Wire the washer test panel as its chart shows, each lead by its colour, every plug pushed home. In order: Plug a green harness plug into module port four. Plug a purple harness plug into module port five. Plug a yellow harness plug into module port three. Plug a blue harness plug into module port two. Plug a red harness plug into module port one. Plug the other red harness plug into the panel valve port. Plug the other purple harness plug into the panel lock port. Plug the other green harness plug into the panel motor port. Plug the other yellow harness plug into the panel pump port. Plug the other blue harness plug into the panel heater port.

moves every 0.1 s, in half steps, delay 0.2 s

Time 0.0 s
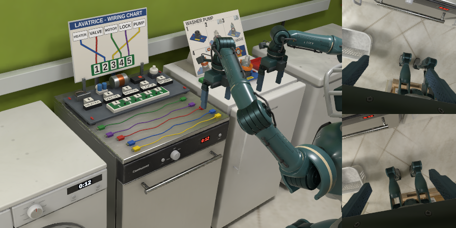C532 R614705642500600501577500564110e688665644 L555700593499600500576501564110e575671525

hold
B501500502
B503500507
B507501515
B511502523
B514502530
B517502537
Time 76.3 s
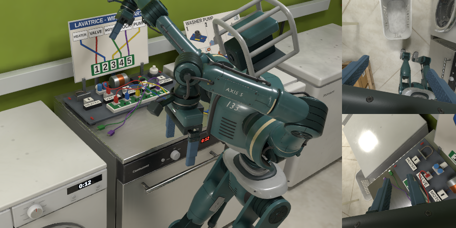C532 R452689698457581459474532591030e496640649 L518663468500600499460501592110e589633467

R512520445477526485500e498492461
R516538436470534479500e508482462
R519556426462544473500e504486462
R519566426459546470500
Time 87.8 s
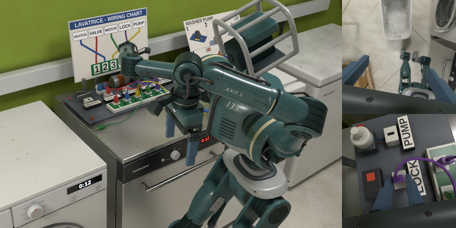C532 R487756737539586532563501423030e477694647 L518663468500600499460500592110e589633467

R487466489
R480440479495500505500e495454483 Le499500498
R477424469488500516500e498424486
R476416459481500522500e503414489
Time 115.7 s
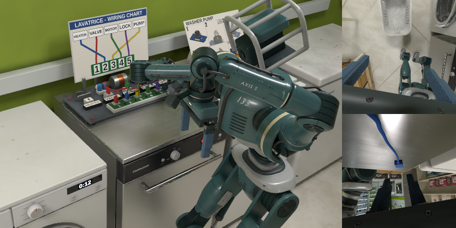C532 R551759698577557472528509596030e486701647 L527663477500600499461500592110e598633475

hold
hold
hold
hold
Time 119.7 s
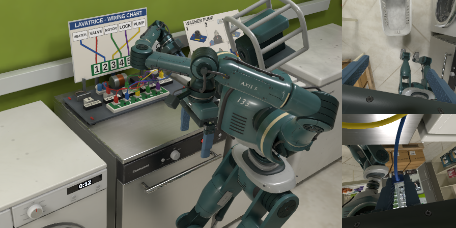C532 R535717703565565461552500585019e486684650 L527663477500600499461500592110e598633476

R417456508522540521500e527408507
R419460505522540519500e529418498
R432470502519532516500e521440494
R449480501515524510500e514462490
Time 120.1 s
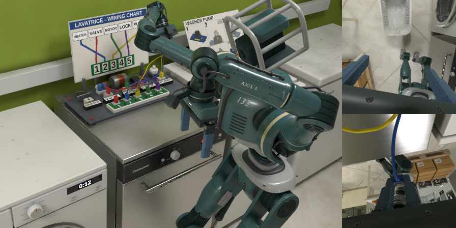C532 R515705705536582456578499562019e493661655 L528663477500600499461500592110e598633475

R455484502512522507500e512470491
R461484500510518508500e512472491
R475490499508510506500e508480492
hold
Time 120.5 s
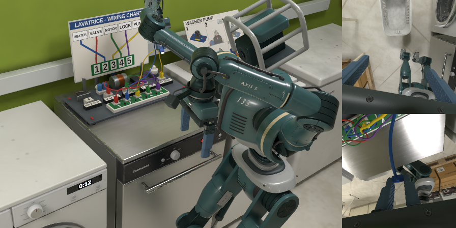C532 R503700706522589460589499546019e495654653 L527663477500600499461501592110e598633475

hold
hold
hold
hold
R502500499
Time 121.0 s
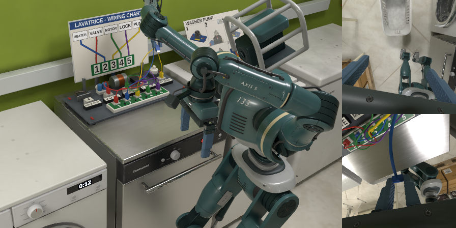C532 R501699705519590461590500543019e496653652 L527663477500600499461500592110e598633475

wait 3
R503500503
R508500506500502500500 B501500503
R516500512500504500500 B502501506
R521500517500504500500 B503501509
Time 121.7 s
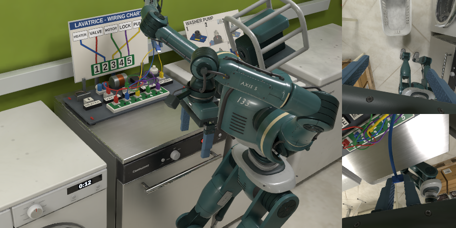C532 R502699706519590461590500543019e496653652 L528663477500600499461500592110e598633475

R528500519500504500500 B504501512
R533500524500506500500 B505501515
R539500529500508500500 B506501517
R544500532500508500500 B507501519
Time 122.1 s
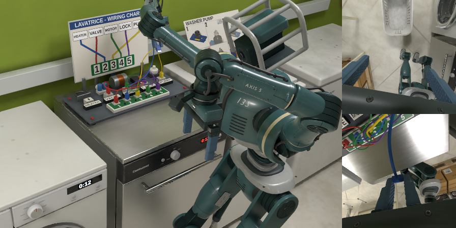C532 R502699706518590461590500543019e494653652 L530663474500600499458500591110e600633475

R549500534499508498500 B507501520
R549500536501508498500e519494540 B507502521
R552500538502508499500 B508502522
R554498537500508500500 B508502522
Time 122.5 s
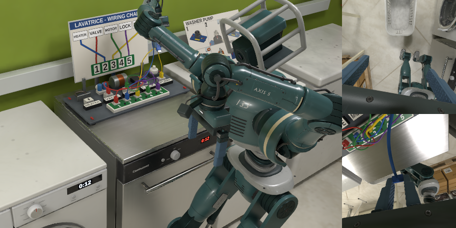C532 R502699706519590461590500543019e491653653 L534663468500600499452500588110e604633474

R551500536500510500500 B507502522
R549502536500510500500 B507501521
R547500535500508500500 B507501520
R542500532500506500500 B507501518
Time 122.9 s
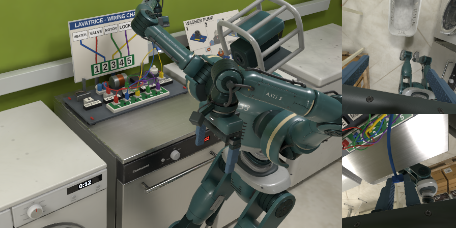C532 R503699706518590461591500542019e488652653 L539663462500600499447500585110e609633472

R536500525502506499500 B506502516
R533500522502506499500 B505501514
R528500519500504500500 B503501512
R519500516500504500500e513496519 B502501509
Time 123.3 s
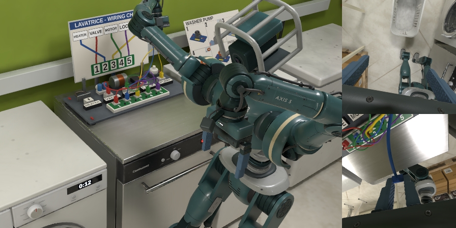C532 R503699706518590461591500542019e485653653 L544663458500600499442500582110e613633472

R511500511 B502500505
R507498504 B501500502
hold
hold
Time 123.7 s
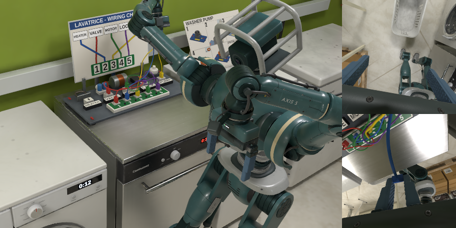C532 R503699706518590461591500542019e484653653 L546663456500600499440500580110e615633471

R500500500
hold
hold
hold
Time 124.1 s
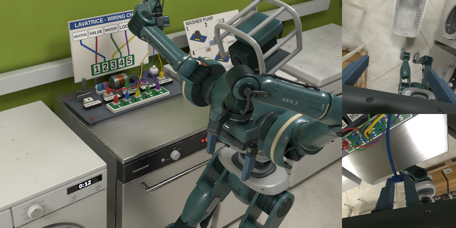C532 R503699707519590461591500542019e484653653 L546663456500600499440500580110e615633471

hold
R500502500 L500496500
Re498490501 L500486500e500486500
Re496482499 L500476500e500476500
Re494478500 L500474500e502470499
R500500500e496480501 L500476500e502474499
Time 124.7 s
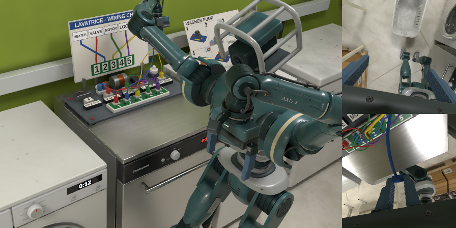C532 R503699706519590461591500542019e484652653 L546661456500600499440500580110e615632472

Re496482501 L500478500e500478500
L500486500e500486500
hold
hold
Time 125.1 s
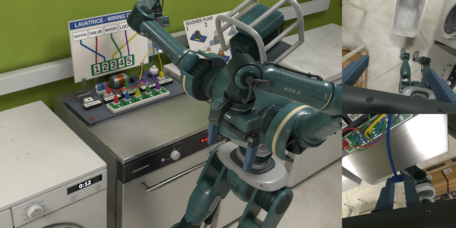C532 R503699706519590461591500542019e483648653 L546656456500600499440500580110e615626471

hold
hold
R479492498505508503500 L500500500
R457486493512516505500
R447486489514518505500e495480468
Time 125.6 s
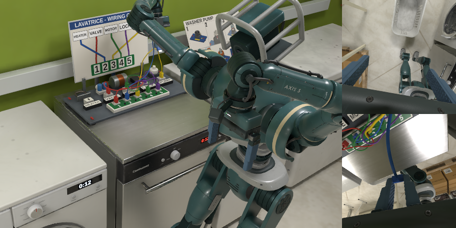C532 R503699706518590461591500542019e483648653 L546655456500600499440500580110e615626471

R445486490514520507500e502472468
R433482491521528507500e493478460
R419478491526536505500e482492447
R410480489528540505500e476502442
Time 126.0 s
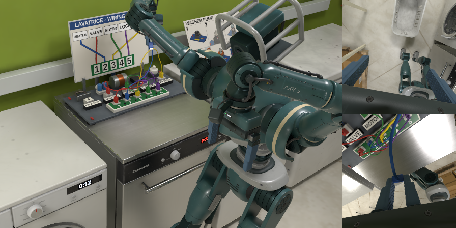C532 R492696705510594468595500530019e482644647 L546655456500600499440501580110e615626471

R408484488528540505500
R407486486529540500500
R407490484529540498500
R406494482528540497500
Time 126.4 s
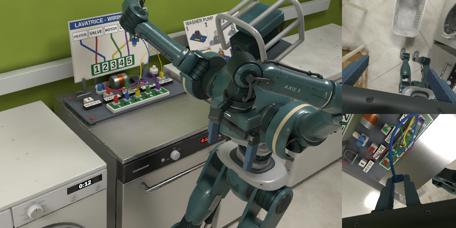C532 R473692702501599487600500501019e477644635 L546655456500600499440501580110e615626471

R404496481529540494500e477538454
R403500479529540492500
R405504478527540491500
R405514478526540489500
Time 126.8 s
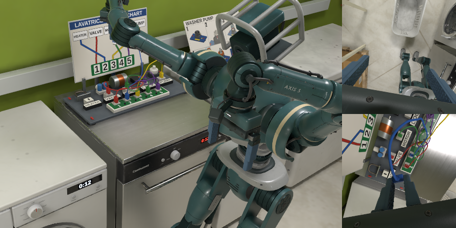C532 R452690699504600509596499470019e471652623 L546655456500600499440501580110e615626471

R410526481525540487500
R431544483521536486500
R451558488517534487500
R471570491517532487500
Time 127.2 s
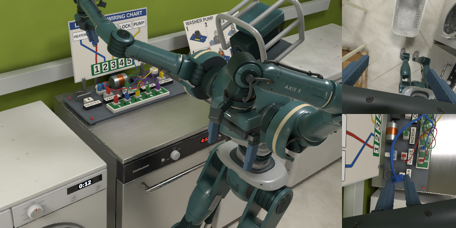C532 R431693694519595526582500443019e468663625 L546655456500600499440500580110e615626471

R490584492515530486500
R502594493509522489500
R507596494
R506594492e489552459
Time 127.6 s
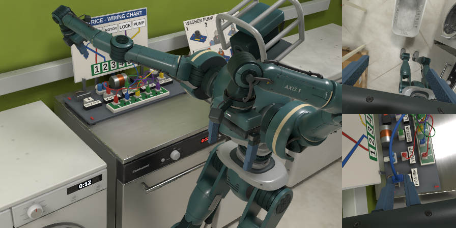C532 R424709691536588532566500425019e468673636 L546655456500600499440500580110e615626471

R506594492
R506588492
R505578495
R503562495
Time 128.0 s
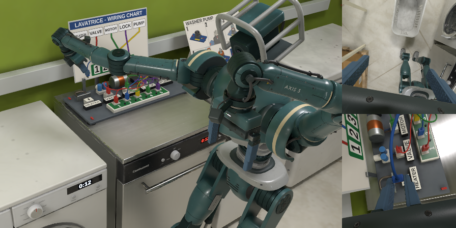C532 R425730689539587531563500422019e466686631 L546655456500600499440500580110e615626471

R503548495
R503536497
R501528498
R499518498
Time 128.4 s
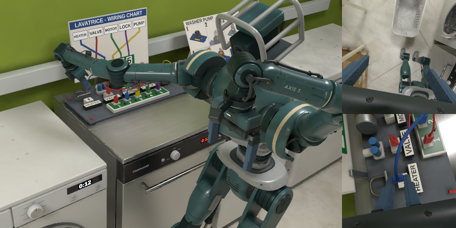C532 R426746688539587531563500422019e467695629 L546655456500600499440500580110e615626471

R500508500
hold
hold
hold
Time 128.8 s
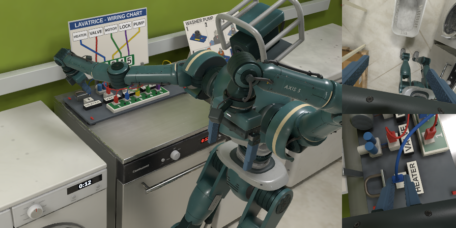C532 R426749688539587531563500422019e467697629 L546655456500600499440500580110e615626471

R499510498502500499500
R499520496
R499522496
R499516498
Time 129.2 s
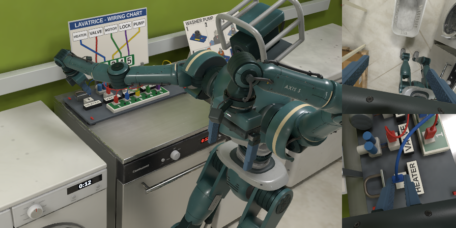C532 R426751688539586532563500422019e467697629 L546655456500600499440500580110e615626471

R500512500
R500512500
R500514500
R501516502
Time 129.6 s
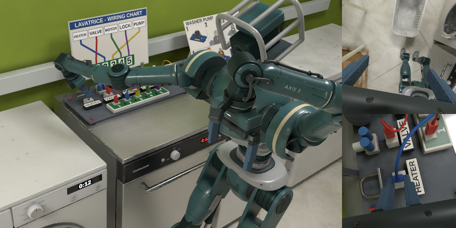C532 R426754687539586532563500422019e468699630 L546655456500600499440500580110e615626471

R501522502
R501526502
hold
hold
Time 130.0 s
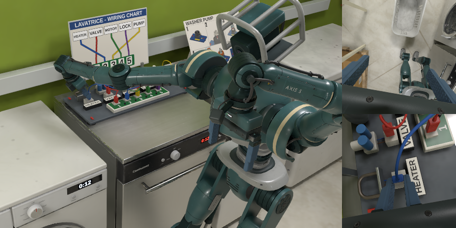C532 R426757687539586532563501422019e468700631 L547655455500600499440500580110e615626471

R501506502
R501496502
hold
hold
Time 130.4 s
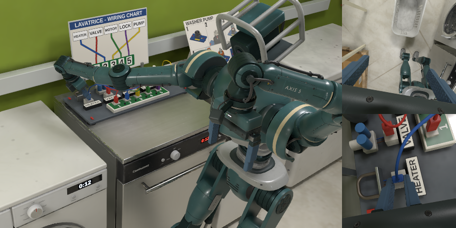C532 R426757687539586532563500422019e468700632 L546655456500600499440500580110e615626471

R501494502502498501500
hold
R500494500502500499500
hold
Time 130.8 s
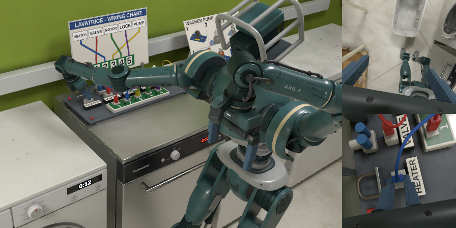C532 R426757687538587532563501423019e468700630 L546655456500600499440501580110e615626471

hold
R501496502502500499511
hold
hold
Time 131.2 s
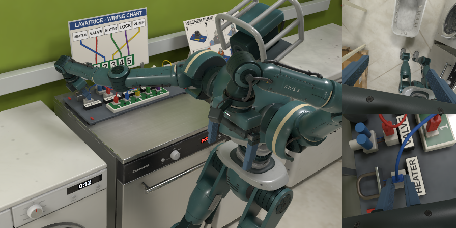C532 R426757687539587532563501422019e468700630 L546655456500600499440501580110e615626471

R499500496
R497498497
R490478492
R482454488
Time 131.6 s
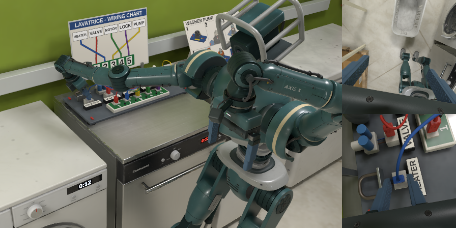C532 R426756687539586533563501422030e468700630 L546655456500600499440501580110e615626471

R480430487
R481414491
R485406492
R494406485e491444488
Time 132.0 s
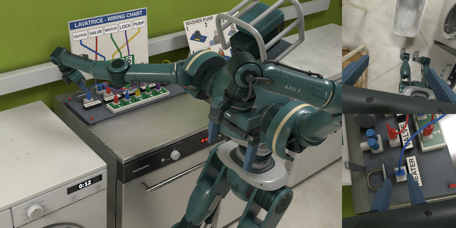C532 R422741685539586533563501423030e467692632 L546655456500600499440501580110e615626471

R504414462
R512430437
R519454418
R525478408
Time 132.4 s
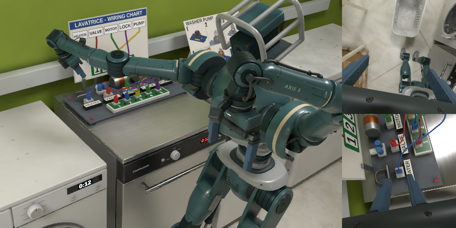C532 R422724679538586533563501422030e465684626 L546655456500600499440501580110e615626471

R527494401e514510391
R527500401499500498525e522506399
R529506399
R527510401e532502413
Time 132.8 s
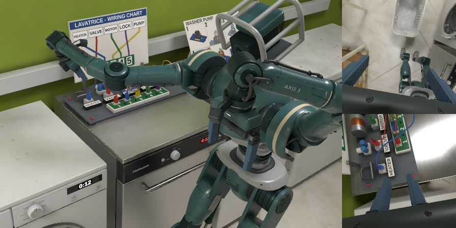C532 R427719659538586533563501423030e466684602 L546655456500600499440501580110e615626471

R528510403e536490418
R527512401e541496423
R527512401e541502431
R526514406e543490437
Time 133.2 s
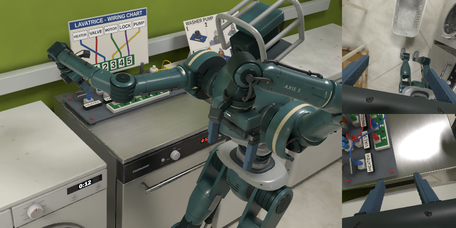C532 R433721637538586533563501423055e473684581 L546655456500600499440501580110e615626471

R523512417e540488448
R519508433e531500463
R510506462e516504481
Re505500495
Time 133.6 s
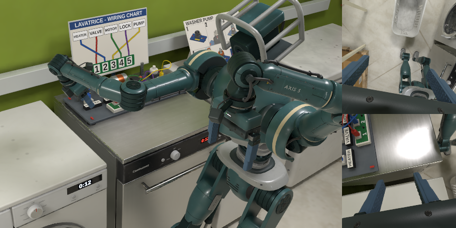C532 R438724618539586533563501423055e483683567 L546655456500600499440501580110e615626471

R500500500
hold
hold
hold
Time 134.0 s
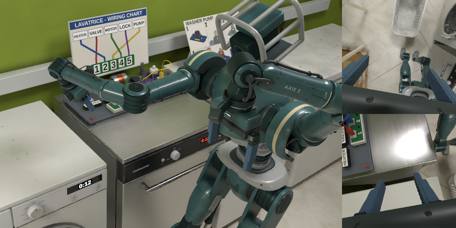C532 R439724614539586533563501423055e485683564 L546655456500600499440501580110e615626471

R498502501
hold
R500500500
hold
hold
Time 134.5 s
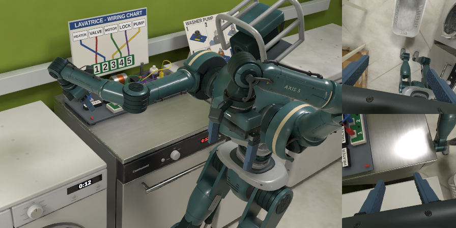C532 R439724614539586533563501423055e485683564 L546655456500600499440501580110e615626472

hold
hold
hold
hold
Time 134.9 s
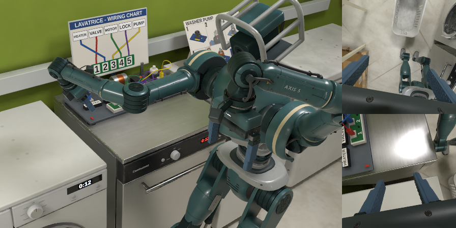C532 R439724614539586533563501423055e485683564 L546655456500600499440500580110e615626472

hold
hold
hold
hold
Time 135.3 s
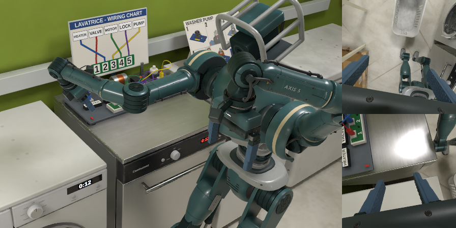C532 R439724614539586533563501423055e485683564 L546655456500600499440500580110e615626472

done
